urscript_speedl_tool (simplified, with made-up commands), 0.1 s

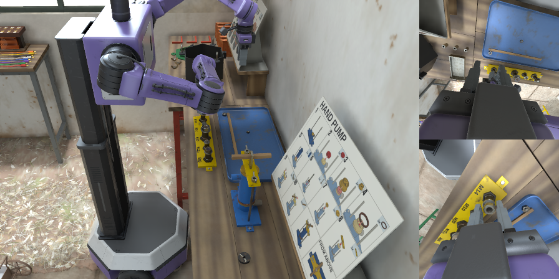R -10 862 1311, -1 100 0, 56 0 83, 31. L 149 660 1384, 0 100 0, 9 0 -100, 36. Base. Camera 931, 1 62 79, 100 -2 0

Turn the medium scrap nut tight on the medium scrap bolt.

right: speedl(in_tool([0.000, 0.000, 0.000, -0.02, -0.02, -2.20]), a=5)
right: rq_move(171)
left: speedl(in_tool([0.000, 0.000, 0.000, 0.00, 0.00, 0.00]), a=5)
left: rq_move(156)
set_base([0.000, 0.000, 0.00])
